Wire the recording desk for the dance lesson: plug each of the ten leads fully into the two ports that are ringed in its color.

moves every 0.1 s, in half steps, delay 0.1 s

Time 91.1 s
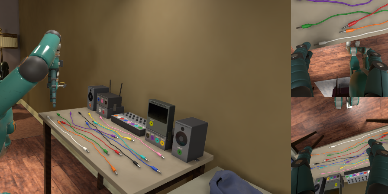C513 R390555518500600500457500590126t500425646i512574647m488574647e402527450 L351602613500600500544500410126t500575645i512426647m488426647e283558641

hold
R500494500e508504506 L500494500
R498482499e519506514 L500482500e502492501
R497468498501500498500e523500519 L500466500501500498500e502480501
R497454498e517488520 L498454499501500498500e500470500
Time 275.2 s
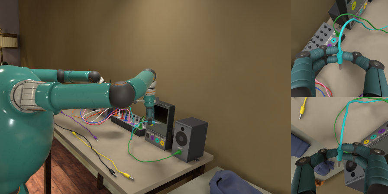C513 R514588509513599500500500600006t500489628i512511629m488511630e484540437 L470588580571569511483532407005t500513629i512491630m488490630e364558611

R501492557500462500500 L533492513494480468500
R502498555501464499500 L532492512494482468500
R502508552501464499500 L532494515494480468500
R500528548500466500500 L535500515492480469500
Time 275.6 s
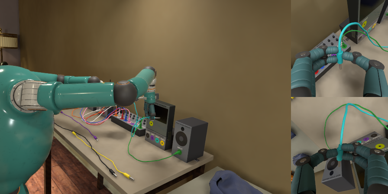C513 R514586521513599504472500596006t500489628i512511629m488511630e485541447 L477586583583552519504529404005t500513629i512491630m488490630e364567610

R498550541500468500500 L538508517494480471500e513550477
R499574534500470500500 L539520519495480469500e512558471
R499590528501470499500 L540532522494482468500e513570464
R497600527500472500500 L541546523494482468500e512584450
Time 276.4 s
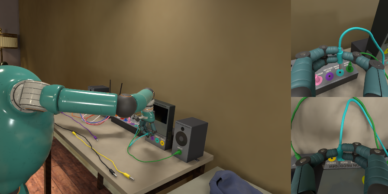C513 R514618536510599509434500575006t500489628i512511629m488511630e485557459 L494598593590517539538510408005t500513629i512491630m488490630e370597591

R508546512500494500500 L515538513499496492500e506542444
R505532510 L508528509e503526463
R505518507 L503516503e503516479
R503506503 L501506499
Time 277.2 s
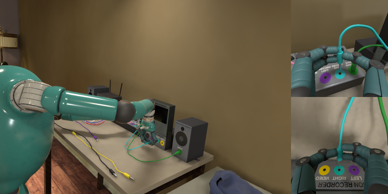C513 R515630540510599510430500571006t500489628i512511629m488511630e484563464 L498608596589511544543506410005t500513629i512491630m488490630e371608577

R507500504 L500508500499500504500
R509498508500498500500 L497512500500500506500
R513498509500498500500 L497516500500500506500
R512498511 L500518500
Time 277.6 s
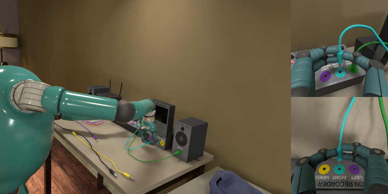C513 R517630540510599510429500570006t500489628i512511629m488511630e484563465 L498609596589513544543507410005t500513629i512491630m488490630e371608578

R512500511500498500500 L501518499
R513500512 L501518499e497514482
R513500512 L500520500e497516476
R513500512 L497522500
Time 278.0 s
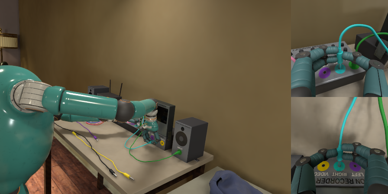C513 R519630543510599510428500569006t500489628i512511629m488511630e483564469 L498613596589515544543508410005t500513629i512491630m488490631e371610576

R513500512 L499518499
R515502513 L500524500
R517500515 L499530502t500483489i500514492m500516491e499512483
R517500515 L499528502e499516477
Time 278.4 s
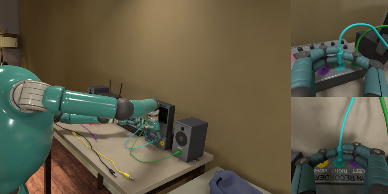C513 R522630545510599510428500569006t500489628i512511629m488512630e481564473 L498616596589514543543508410005t500513629i512491630m488490631e371611573

R521500516 L499534502e499516477
R518500516 L500536503
R515500513 L499532502
L499524502
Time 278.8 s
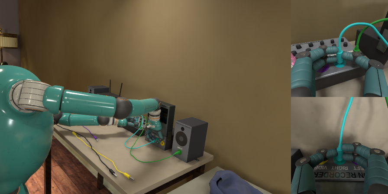C513 R524630547509599510428500569006t500489628i512511629m488512630e480564478 L498619595589514543542508410005t500512629i512490630m488490631e371613569

L499520502
R507500504 L499510502
R503500500 L499502502
hold
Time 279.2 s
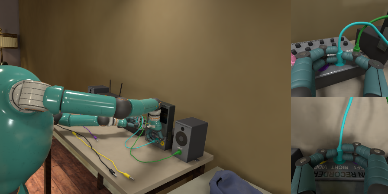C513 R524630547510599510428500569006t500489628i512511629m488512630e480564478 L498620595589514543542508410005t500512629i512490630m488490631e371613569

L500502500
hold
hold
L501502501
R501500501
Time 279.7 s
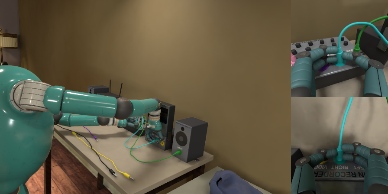C513 R524630547510599510428500569006t500489628i512511629m488512630e480564477 L498620595589515543543508410005t500512629i512490630m488490631e371614569

hold
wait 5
Rt500515490 Li500515491
Rt500511494i500491496m500490495 L500500500t500488492i500510494m500511493
R500496500t500502499i500499500m500498499 L494500498t500497497i500501498m500502497
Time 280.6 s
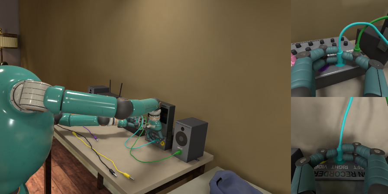C513 R524629547510599510428500569006t500489628i512511629m488511630e480564477 L498620596589515543543508410005t500512629i512490630m488490631e371614569

R500490497t500496501i500503501m500503500 L487498494t500503500i500495500m500496499
R497476495t500495501i500504501m500503500 L472492486500502503500t500503500i500495500m500495499
R491460492500504500500m500503500 L455484476500504506500t500503500i500495500m500495500
R482448484500508500500i500502500m500502500 L446472468502508513500i500498500m500497500e457508540
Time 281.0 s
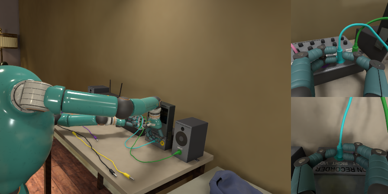C513 R524626546510599510428500569012t500485629i512514631m488514630e481563475 L494618594589516543542508410011t500515629i512486630m488486630e368615570

R472446478500512500500i500501500m500501500 L441464461503510521500t500501500m500499500e460494555
R464444474500516500500t500501500 L435456464503514527500e465478567
R457450476499520501500t500501500i500499500 L432454472503518532500m500501500
R454464483499526501500 L425464495503520532500
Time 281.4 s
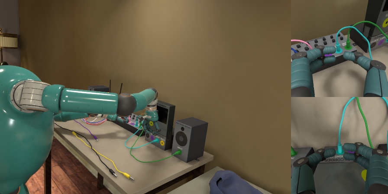C513 R517614541511599509435500576015t500484630i512516631m488515630e484557467 L481610586589528536532516407014t500516629i512485630m488485630e359615581

R451478495499528502500 L419478519503520532500
R451492507499530502500 L415490542503518532500e440448583
R451496513501532501500 L411494555505518531500e431440581
R451500513501532501500 L409498561505518531500e424438571
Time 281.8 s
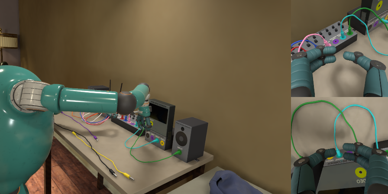C513 R508610540512599507451500587014t500484630i512515631m488515630e485554463 L465606589585545526517524404014t500516629i512485630m488485630e348606597

R451500513500532500500 L409498561503518532500e423434563
R450500514500530500500 L410500559502516531500e424430553
R450502514499530501500 L410500559503516530500
R451500513500532500500 L410500559505518531500
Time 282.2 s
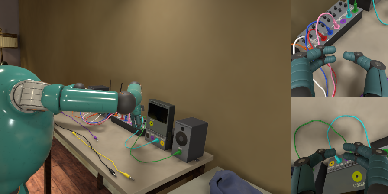C513 R496610544514599504475500597014t500484630i512515631m488515630e484555466 L443606604574565517497529404014t500516629i512485630m488485630e332592610

R450502512500532500500 L410502559503518532500
R451500513501532501500 L410500559502516531500
R450500514500532503500e494498524 L412500558502516531500
R450500514499532501500 L412502558503518532500
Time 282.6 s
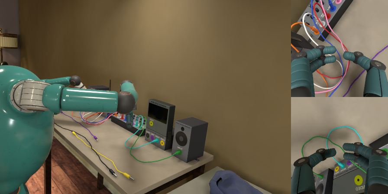C513 R485610546514599501498499600014t500484630i512515631m488515630e483555470 L423606616560579511478529407014t500516629i512485630m488485630e316578616

R451500513500532500500 L412500558503518532500
R451500513500532500500 L410500559503516530500
R450500514501530501500 L410502557503516530500
R450500514502530501500 L410502557502518531500
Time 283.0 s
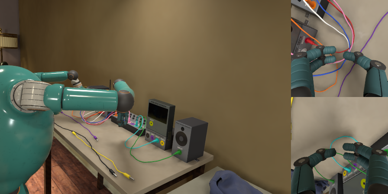C513 R475610549513599497522500598014t500484630i512515631m488515630e481556476 L404607629543590507461525412014t500516629i512485630m488485630e306567617

R451500513500532500500 L412500558502518531500
R451502513500532500500 L413500559505516531500
R451502513500532500500 L412500558505516531500
R450502514499532501500 L413506556503516530500
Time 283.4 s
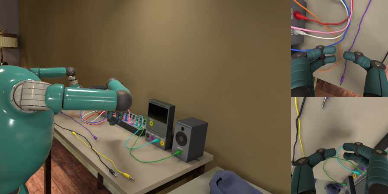C513 R464610552512599495544499590014t500484630i512515631m488515630e479557482 L384607642523597506445517418014t500516629i512485630m488485630e300560616

R450504514499530501500 L414516555503516527500
R450514514501530501500 L417530555503512521500
R447526515501528501500 L421542550503510518500
R444542515500526500500 L422548549503510518500
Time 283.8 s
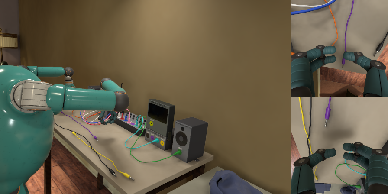C513 R453612555510599492563500577014t500484630i512515631m488515630e476559489 L365612654506600506435509425014t500516629i512485630m488485630e296556615

R443554516500524500500e477528533 L425552549502510515500
R447556515500520500500 L432550544501508514500
R455550511500518500500 L442542539502506513500
R466536508501512501500 L459528528503504508500
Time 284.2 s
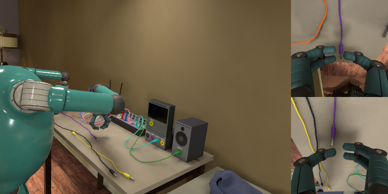C513 R441623558509599490575500566014t500484630i512515631m488515630e471565496 L350623664495600507429502429014t500516629i512485630m488485630e293558614

R480522504501508501500 L475518516502502504500
R493510502 L489508506500502503500
R499502501
hold
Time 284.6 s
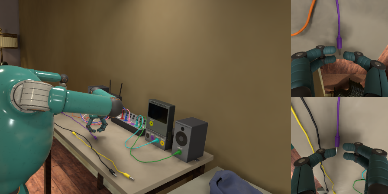C513 R437627559508599490579500562014t500484630i512515631m488515630e468569498 L345626667492599509428500431014t500516629i512485630m488485630e293559614

hold
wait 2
R497506500500504500500 L504504498500496500500
R496512502500508500500 L508510494500494500500
R492524503500514500500 L514520491500492500500
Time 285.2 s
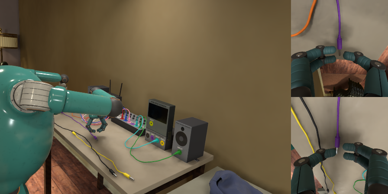C513 R437628559507599490580500560014t500484630i512515631m488515630e468569498 L345627667491599508429500429014t500516629i512485630m488485630e293559614

R492530503500518500500 L514528491501490499500
R493534502500514500500 L509532492501492499500
R496532502 L504530496500496500500
R497526500500502500500 L501524499
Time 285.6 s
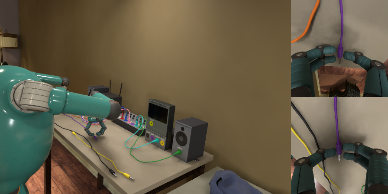C513 R435634559506599489585500552014t500484630i512515631m488515630e466573499 L348633665492599508433500426014t500516629i512485630m488485630e294562614

R500522500 L500520500
R500514500 L500512500
R500508500 L500508500
Ri500501501
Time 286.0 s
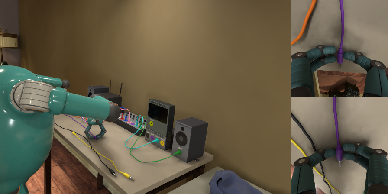C513 R435638560506599489586500551013t500484630i512514630m488515630e466576499 L348636665491599508433500425014t500516629i512485630m488485630e295565614

hold
Rt500499500
hold
Rt500504500i500498502m500496500 Li500504500m500504500
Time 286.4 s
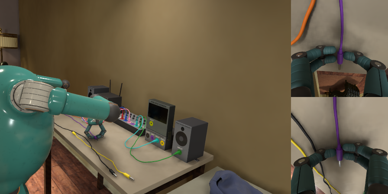C513 R435638560506599490586500551013t500485629i512514629m488515630e466576498 L348637665491599508433500425014t500516629i512485630m488485630e295565614

Ri500497501m500495500 Li500505500m500505500
Ri500496501
Rt500499500i500501501m500499500 Li500505500m500505500
Rt500505497i500496499m500495497 Li500505500m500502500
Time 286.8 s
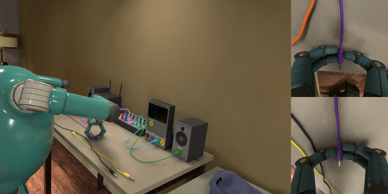C513 R435638560506599490586500551009t500487630i512513630m488513631e466576498 L348637665491599508433500425010t500516629i512489630m488489630e295565614

Rt500512492i500492496m500490494 Li500505500m500499500
Rt500517488i500487493m500486491 Lt500499500i500502500m500501500
Lt500492496i500504497m500506497
Rt500515490i500487494m500486492 Lt500485492i500509494m500512494
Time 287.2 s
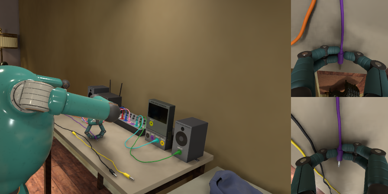C513 R435638560506599490586500551006t500489628i512512629m488512630e466576499 L348637665491599508433500425008t500517630i512493631m488490631e295565614

Lt500481488i500514491m500516491
hold
Lt500482488
Lt500481487i500514491m500517490
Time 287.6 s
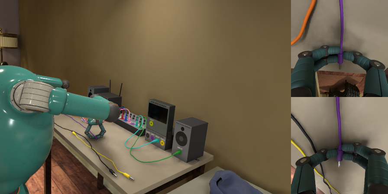C513 R435638560506599490586500551006t500489628i512512629m488512630e466576499 L348637665491599508434500425005t500515630i512494630m488491631e295565614

hold
hold
R499496501 L501494499
R496488504 L505486497
R495472512 L512472492
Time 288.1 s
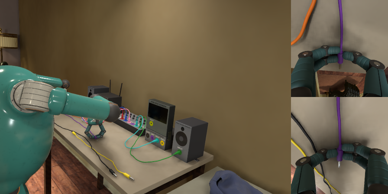C513 R435638560506599489586500551006t500489628i512511629m488512630e466576499 L348636664491599508434500425005t500514630i512494631m488491631e295565614

R495458514500498500500 L520460486501498499500e499476501
R499446513499492499500 L531448480501494493500
R508436512497486500500 L544440475501492487500
R519430506496478502500 L556436472500488482500
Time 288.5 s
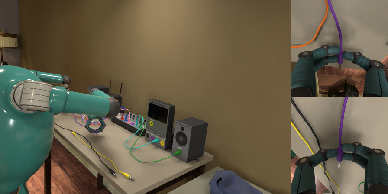C513 R435628563507599489584500555006t500489628i512511629m488512630e465571501 L354626661495600508436503424005t500514630i512494631m488491631e295560614

R531428498494472500500e515434498 L566434470500484476500
R541428493494466500500e518422492 L573436468500482470500
R545426492494464500500e518420486 L576436468502480467500
R546428490493464502500e516426485 L577438467502480467500
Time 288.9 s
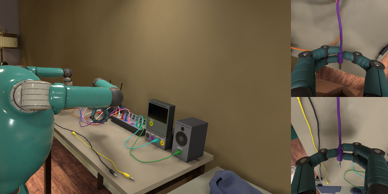C513 R441614562509599488572502569006t500489628i512511629m488512630e468558501 L366613655510599509445513417005t500514630i512494631m488491631e294557615

R547430489493464502500e512428484 L579440465501480469500
R547434489493462502500e509432481 L580440467499480467500
R550438488494462500500e506446481 L582442468501480466500
R552452487492464501500e507462480 L583454464502480467500
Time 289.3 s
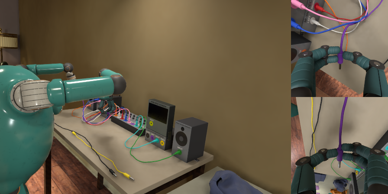C513 R452597560512598486547507588006t500489628i512511629m488512630e470542498 L386598647534593513465526410005t500514630i512494631m488491631e295555615

R554462487492464501500e507460480 L587464459502480467500
R559476485493462499500e510470477 L592474456501480466500
R561484485494462500500e513484474 L593482454501480466500
R561488485494462500500 L596488451502480467500
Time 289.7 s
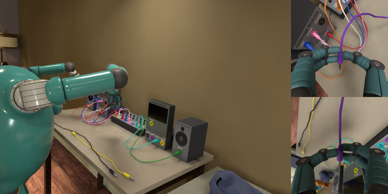C513 R463590557515598484525511596006t500489628i512511629m488512630e472535493 L403591640551584519483532407005t500514630i512494631m488491631e301559617

R561492482493462502500 L596490451502478467500
R561492482493464502500 L596492451502478467500
R560490483494464500500 L597492450501480466500
R561490485493462499500 L597492450501480466500
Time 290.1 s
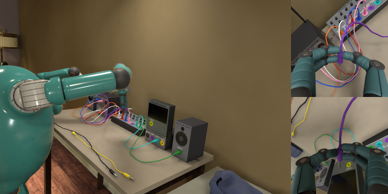C513 R478588553519597485495516599006t500489628i512511629m488512630e475534488 L426588628567568530508534406005t500514630i512494631m488491631e314569618

R563492483493462499500 L596492451502480467500
R558500482494464500500 L596492451502480467500e595554477
R556510482494464500500 L599492451502480467500e599552467
R550530486494466500500 L598496453502480467500e599554457
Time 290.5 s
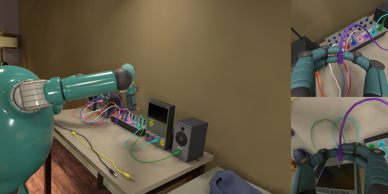C513 R491587550523596486468521593006t500489628i512511629m488512630e477534483 L448586617576551541529530409005t500514630i512494631m488491631e333581615

R543550487494468500500 L595506456501480466500e594556447
R537576488494470500500 L594520463501478466500e587558438
R533588489496472499500 L593528467502478467500e579554428
R529598491497474500500 L590542473502480467500e572552422
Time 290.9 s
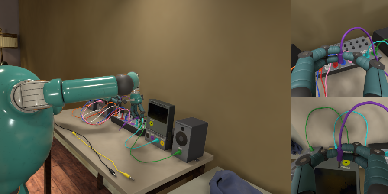C513 R500599547526596488447524582006t500489628i512511629m488512630e480539479 L469588608578533553549520415005t500514630i512494631m488491631e354593604

R526600491496476502500 L585554479502480467500e564548418
R525596496496480502500 L574562485503482473500e554544417
R523582501499484499500 L562560490503486479500e546540415
R519566503499490499500 L544554499503492484500e529534427
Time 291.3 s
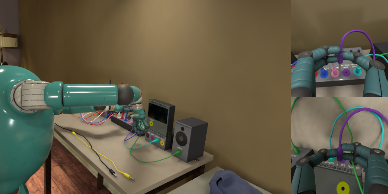C513 R506620546527596490435526571006t500489628i512511629m488512630e481549478 L486599604576516563563510423005t500514630i512494631m488491631e369603587

R514548505 L527546503501496490500e518526444
R510530506500498500500 L513530506e508516464
R504518504 L503520505500498500500e503512479
L499510504
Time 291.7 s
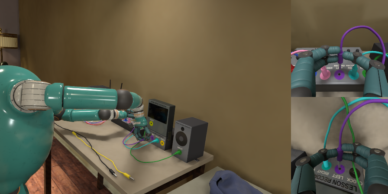C513 R509629547527596490432527568006t500489628i512511629m488512630e480555481 L492607604575511566566506425005t500514630i512494631m488491631e373608574

R500502500
hold
hold
R503500503 L500502500497500500500
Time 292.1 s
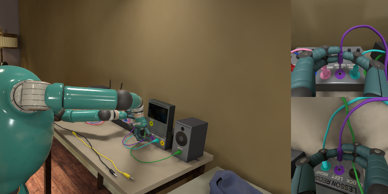C513 R509630547527596490432527568006t500489628i512511629m488512630e480556481 L491608604574511566566506425005t500514630i512494631m488491631e373609573

R506502505500498503500 L497506500494500500500e496508489
R509502508499496504500 L496510499493500502500e495514482
R512500508 L494512498493500502500e496514483
R513500509 L497514500
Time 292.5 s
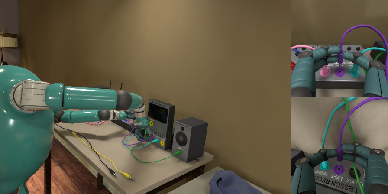C513 R510630548526596490431526567006t500489628i512511629m488512630e479556482 L491609604574514566566504425005t500514630i512494631m488491631e373611571

R513498512 L499516501
R512500511 L499516501
R510500509 L500514500
R509500508 L500512500
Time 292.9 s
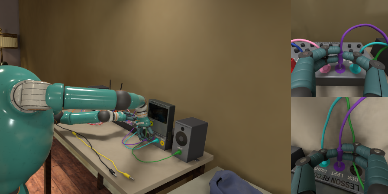C513 R513630550526596490430526567006t500489628i512511629m488512630e478557485 L490613604574515565566503425005t500514630i512494631m488491631e372612570

R506500505 L500508500
hold
hold
hold
Lt500482488i500513491m500516490
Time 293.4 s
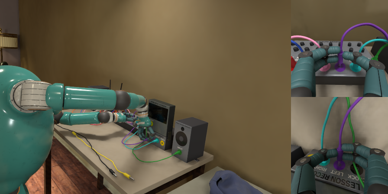C513 R514630551526596490430526567006t500489628i512511629m488512630e477558487 L490614604574515565566503425005t500514630i512494631m488491631e372612569

Lt500490494i500505496m500508495
Lt500498498i500495499m500498498
Lt500502500i500491500m500495499
Lt500502500i500491500m500494499
Li500493500m500495500
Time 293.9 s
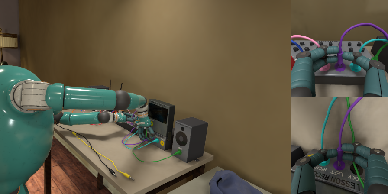C513 R514630551526596490430526567006t500489628i512511629m488512630e477558487 L491614603574515565566503425008t500514629i512490630m488489630e372613569

L500500503i500498500m500495500
R502500501499500502500 Lm500496501
L500500500
L497500495500500497500
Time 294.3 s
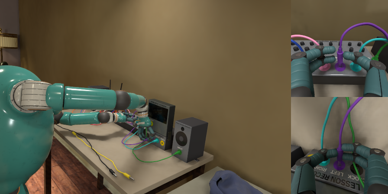C513 R514630551526596490430526567006t500489628i512511629m488512630e477558487 L490614604574515565566503425015t500516630i512484630m488484630e372613569

L491500486501500496500m500500501e489518477
L483500480500500494500m500502500e482526469
R501500501 L482500478500500494500
L486500482501500496500
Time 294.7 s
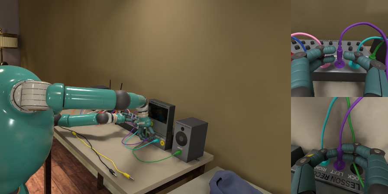C513 R514630551525596489430526567006t500489628i512511629m488512630e477558487 L489614602574514566566502425016t500516630i512485630m488483631e370616566

L492502491
L497500497501500499500m500501500
L500500500
hold
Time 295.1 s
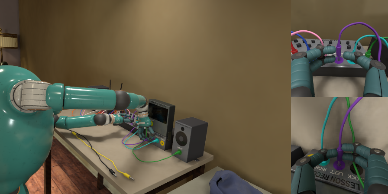C513 R514630551525596489430526567006t500489628i512511629m488512630e477558487 L486614599575512565566500425015t500516630i512485630m488484631e368618564

hold
Lt500494507i500509503m500509503
hold
Li500509502m500509502
Lt500498503i500504503m500503503
